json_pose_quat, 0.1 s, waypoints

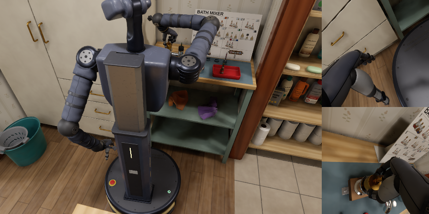R 572 -79 976, 0 0 -100, 76 -65 -1, 21, tips 14 21 124, 15 71 125, 7 45 63, -10 43 56, -22 42 50. L 68 242 408, 0 0 -100, -100 0 0, 96, tips 15 12 123, 21 -106 124, 4 -106 125, -13 -107 122, -28 -104 102. Base. Camera -770 -229 1673, 72 10 -68, 16 -99 1
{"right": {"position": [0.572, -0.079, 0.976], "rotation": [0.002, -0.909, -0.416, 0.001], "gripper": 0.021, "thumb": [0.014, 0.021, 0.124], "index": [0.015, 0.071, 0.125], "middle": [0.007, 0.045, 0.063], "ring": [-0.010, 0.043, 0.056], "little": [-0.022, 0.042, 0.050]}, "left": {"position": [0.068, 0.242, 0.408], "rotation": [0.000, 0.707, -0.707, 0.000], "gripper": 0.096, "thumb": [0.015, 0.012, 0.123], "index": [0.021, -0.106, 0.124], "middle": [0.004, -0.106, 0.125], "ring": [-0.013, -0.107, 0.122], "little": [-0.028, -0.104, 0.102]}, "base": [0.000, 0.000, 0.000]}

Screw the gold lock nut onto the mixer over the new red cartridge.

{"right": {"position": [0.571, -0.078, 0.976], "rotation": [-0.002, -0.944, -0.331, 0.001], "gripper": 0.024, "thumb": [0.014, 0.019, 0.124], "index": [0.015, 0.074, 0.126], "middle": [0.006, 0.044, 0.063], "little": [-0.021, 0.041, 0.052]}, "left": {"position": [0.067, 0.242, 0.408]}}
